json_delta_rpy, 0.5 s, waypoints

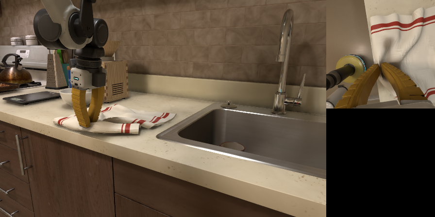R 266 499 934, -10 10 -99, 68 74 0, 2. Camera 330 -176 1152, 22 94 -25, 97 -23 0

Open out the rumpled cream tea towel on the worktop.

{"arm": {"position": {"x": 3.1, "y": 2.9, "z": 23.0}}}
